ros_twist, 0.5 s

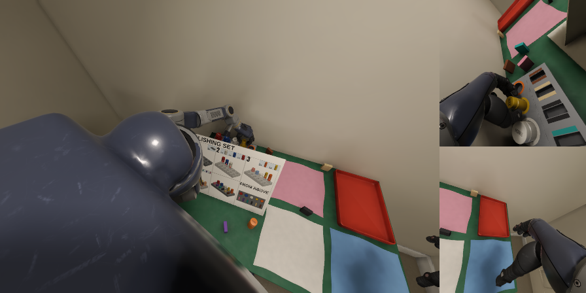R 461 -239 310, 0 0 -100, 100 0 0, 96, tips 15 -12 123, 21 106 124, 4 106 125, -13 107 122, -28 104 102. L 535 407 64, 9 5 -100, -62 79 -2, 28, tips 15 -25 124, 24 -68 125, 7 -69 125, -10 -40 65, -22 -39 59. Base. Head 52 52. Camera 80 60 737, 38 48 -79, 79 -62 0

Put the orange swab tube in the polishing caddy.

right_twist: {linear: {x: 0.000, y: 0.000, z: 0.000}, angular: {x: 0.00, y: 0.00, z: 0.00}}
right_gripper: {position: 0.096}
right_thumb: {thumb_x: 0.000, thumb_y: 0.000, thumb_z: 0.000}
right_index: {index_x: 0.000, index_y: 0.000, index_z: 0.000}
right_middle: {middle_x: 0.000, middle_y: 0.000, middle_z: 0.000}
right_ring: {ring_x: 0.000, ring_y: 0.000, ring_z: 0.000}
right_little: {little_x: 0.000, little_y: 0.000, little_z: 0.000}
left_twist: {linear: {x: -0.001, y: -0.002, z: 0.030}, angular: {x: 0.00, y: 0.00, z: 0.00}}
left_gripper: {position: 0.029}
left_thumb: {thumb_x: 0.000, thumb_y: 0.000, thumb_z: 0.000}
left_index: {index_x: 0.000, index_y: 0.000, index_z: 0.000}
left_middle: {middle_x: 0.000, middle_y: 0.000, middle_z: 0.000}
left_ring: {ring_x: 0.000, ring_y: 0.000, ring_z: 0.002}
left_little: {little_x: 0.000, little_y: 0.000, little_z: 0.000}
cmd_vel: {linear: {x: 0.000, y: 0.000}, angular: {z: 0.000}}
head: {pan: 0.00, tilt: 0.00}
